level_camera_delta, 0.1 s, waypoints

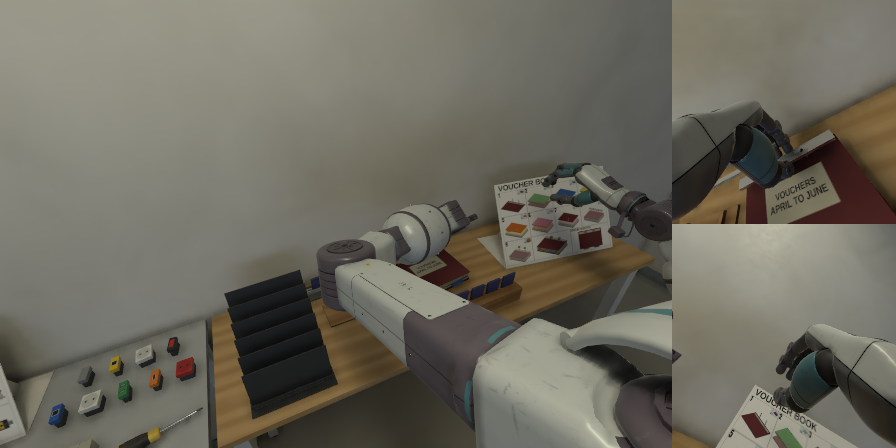R 584 487 819, -30 57 77, -20 -82 53, 24, tips 21 36 154, 34 80 155, 9 80 155. L 234 736 899, -5 100 6, 46 8 -89, 12, tips 21 -40 153, 33 -72 154, 9 -72 154. Base. Camera 822, -6 55 83, 99 10 0

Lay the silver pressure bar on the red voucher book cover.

R499500499500500500501t500500500i500501500 L498512502501499500488t503472490i497514495m499513494 B499500501
